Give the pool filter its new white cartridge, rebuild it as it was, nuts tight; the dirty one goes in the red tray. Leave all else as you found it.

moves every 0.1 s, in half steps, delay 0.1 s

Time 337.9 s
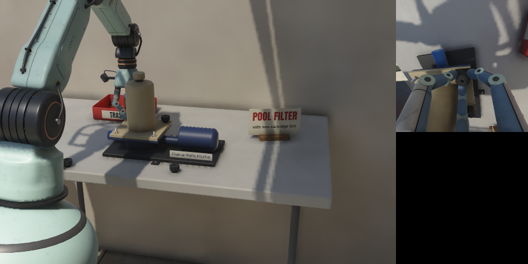C523 R444635620502599486580507560022t500481647i518509646m485510646e429529556

Rt500496500i504502500m496502500
Rt500492499i507505500m493504500
Ri504504500m494503500
Rt500496500
Rm498500500
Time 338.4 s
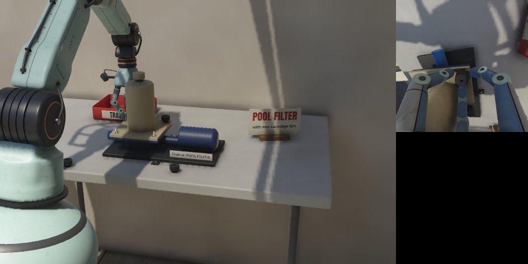C523 R444635620502599486580507559038t500473646i524513646m478514646e428529556

R500500500500498500500
R500500500500484500500
R500500500502468501500
R500500500502462501500
R498500499500462500500
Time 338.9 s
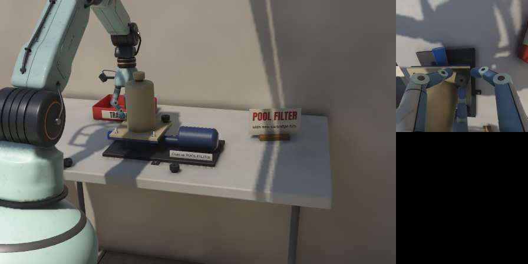C523 R444635620503599487572507569040t500472647i524513646m476514646e428528556

R498502499500460500500
R498502499500460500500
R500500500500460500500
R500500500500462500500
R500500500500462500500
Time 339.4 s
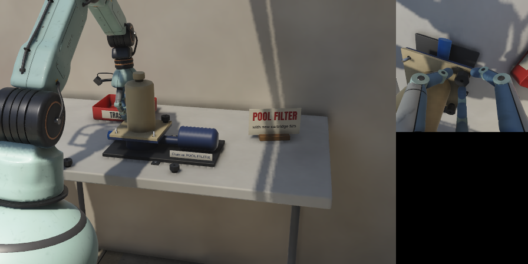C523 R444635620508599489542507590040t500472647i524513646m476514646e427527555

R498500499500460500500
R498500499500460500500
R500500500500464500500
R500500500500478500500
hold
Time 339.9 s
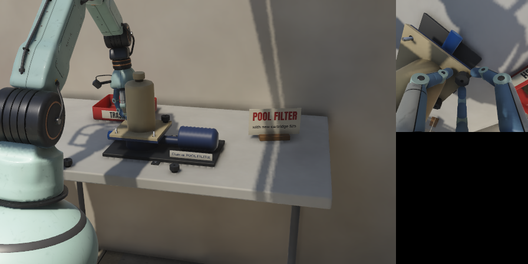C523 R444635620511599492508507599040t500472647i524513646m476514646e426526554

hold
Rt500505500i496499500m504498500
hold
Rt500505500m504498500
Rt500505500i497498500m504498500
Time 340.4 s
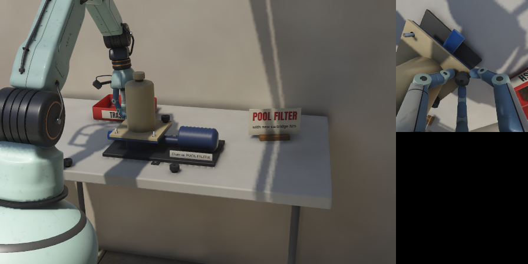C523 R444635620512599492504507600033t500476647i521513646m479512646e426525554

Rt500505500i497498500m504498500
Rt500505500i497498500m504498500
Rt500500499i497498500m504498500
Rt500499499i497498500m499500500
Rt500511495i490494495m511493494
Rt500521491i479488487m522487486
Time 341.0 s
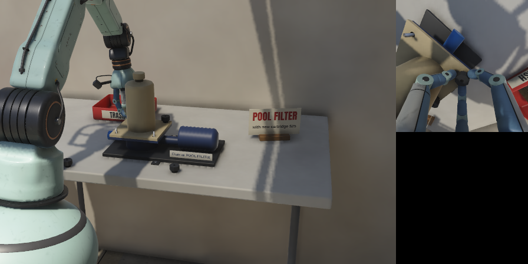C523 R444635620512599492505507600026t500479646i518510647m482510647e426525554

Rt500521490i478487486m524486485
Rt500518491i480488488m521488487
Rt500520490i477486485m524486485
Rt500518492i480488488m521488488
Rt500519490i478487486m522487486
R499500502500502500500t500519491i479488487m522488487
R499500502500516500500t500519490i478487486m522487486
R499500502501532498500t500521489i476486484m525486484
R500500503501538498500t500524487i472485481m527484481
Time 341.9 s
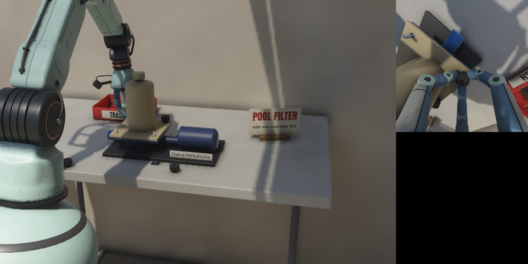C523 R444635620511599492507507600022t500482646i517510646m484509646e426526554

R500500503500540500500t500525486i470485480m527482480
R500500503500540500500i470487480m526481480
R500500503500542500500i469489480m525479480
R500500503500542500500
R500500503500542500500i468492480m523477480
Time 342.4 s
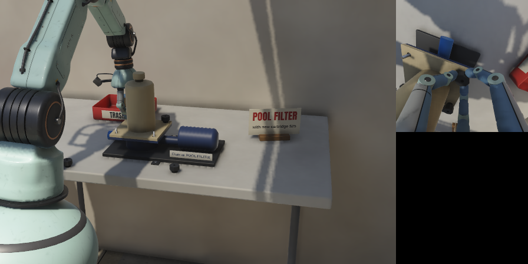C523 R444635620508599488544507590021t500482646i519504645m488513645e427527556

R500500503500540500500i467493480m522476480
R502500501500540500500
R502500501500542500500i466495480m521474480
R502500501500540500500
R502500501500526500500i465497480m520473480
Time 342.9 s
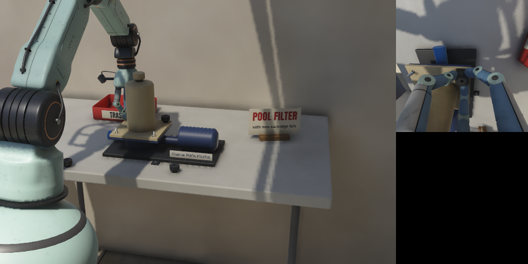C523 R444635620503599486573507568021t500482646i519504645m488513645e428529556

hold
Rt501524486i465498480m520471480
hold
Rt501519490i472496485m518478484
R502498501t500507497i491498496m506493496
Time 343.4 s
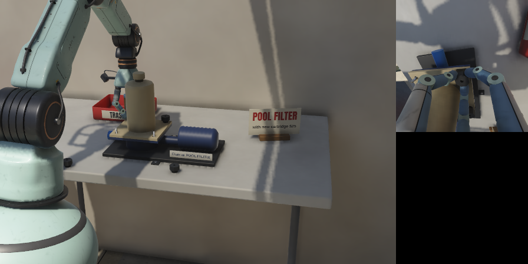C523 R444635620501599486580507560021t500482646i519504645m488513645e429529557

R502496501t500499500i501501500m499500500
Rt500497500i502502500m497501500
Rt500496500i503503500m495502500
R500498500t500492500i505508501m490501501
Ri504509501m491500501
Rt500496500i501507501
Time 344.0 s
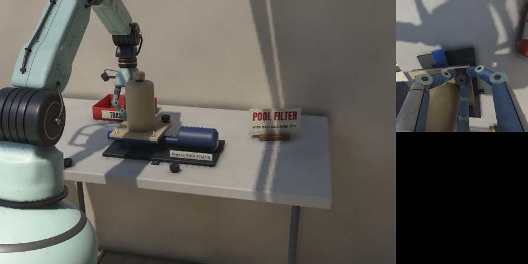C523 R444635620501599486580507559029t500477647i522505645m484515645e429529556

hold
hold
R500494500m499499500
R500486500
R500474500
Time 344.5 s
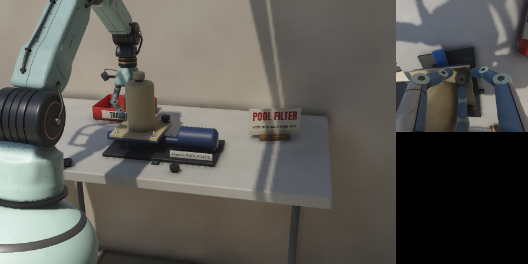C523 R444634620501599486580507559040t500472647i524514646m476514646e429528556

R496464502
R480452517503504497500
R459452525504510495500
R432478517505514494500
R416508496505516494500
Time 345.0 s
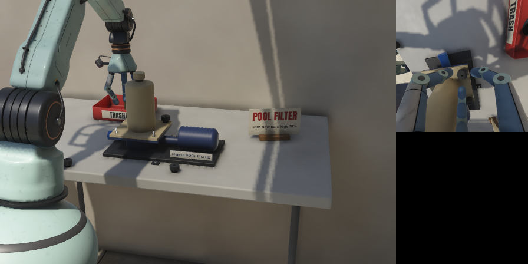C523 R438623624503599488583504555040t500472647i524514646m476514646e426525554

R417526464508514494500
R425532437508514494500
R435532419507516495500
R443532413505516497500
R450534408507514495500
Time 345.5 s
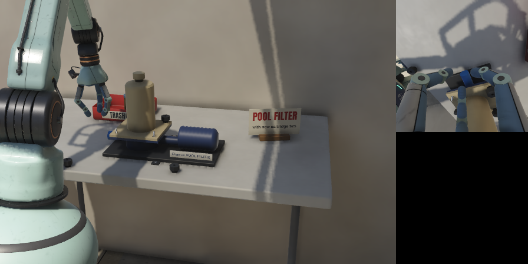C523 R418631610508600494590496543040t500472647i524514646m476514646e417517547

R457534406507514495500
R464532402505516497500
R468532400505516497500
R471532400507514495500
R474530403508514497500
